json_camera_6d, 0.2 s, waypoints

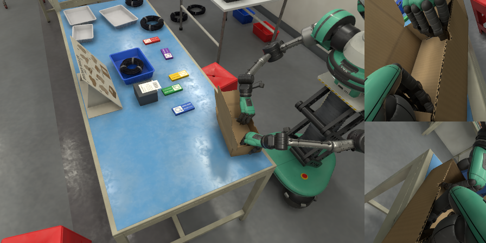R 324 -3 1334, -22 70 68, 32 71 -62, 0, tips 7 33 124, 19 40 119, 6 53 126, -12 43 119, -28 50 110. L 327 124 1244, -13 59 80, 69 64 -36, 9, tips -5 -18 120, 20 -38 118, 4 -47 121, -13 -50 122, -26 -55 109. Base. Camera 1794, 1 -65 -76
{"right": {"position": [0.324, -0.003, 1.334], "rotation": [0.920, -0.079, 0.383, 0.321, 0.712, -0.625], "gripper": 0.000, "thumb": [0.007, 0.033, 0.124], "index": [0.019, 0.040, 0.119], "middle": [0.006, 0.053, 0.126], "ring": [-0.012, 0.043, 0.119], "little": [-0.028, 0.050, 0.110]}, "left": {"position": [0.327, 0.124, 1.244], "rotation": [0.716, -0.499, 0.488, 0.685, 0.636, -0.356], "gripper": 0.009, "thumb": [-0.005, -0.018, 0.120], "index": [0.020, -0.038, 0.118], "middle": [0.004, -0.047, 0.121], "ring": [-0.013, -0.050, 0.122], "little": [-0.026, -0.055, 0.109]}, "base": [0.000, 0.000, 0.000]}

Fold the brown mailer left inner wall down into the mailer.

{"right": {"position": [0.322, -0.001, 1.326], "rotation": [0.921, -0.072, 0.384, 0.314, 0.720, -0.619], "gripper": 0.001, "thumb": [0.008, 0.033, 0.124], "index": [0.019, 0.043, 0.119], "middle": [0.007, 0.055, 0.126], "ring": [-0.012, 0.046, 0.119], "little": [-0.028, 0.052, 0.110]}, "left": {"position": [0.326, 0.126, 1.266], "rotation": [0.720, -0.509, 0.472, 0.681, 0.651, -0.336], "gripper": 0.000, "thumb": [0.016, -0.057, 0.111], "index": [0.019, -0.039, 0.119], "middle": [0.004, -0.046, 0.120], "ring": [-0.013, -0.050, 0.122], "little": [-0.027, -0.051, 0.108]}, "base": [0.000, 0.000, 0.000]}
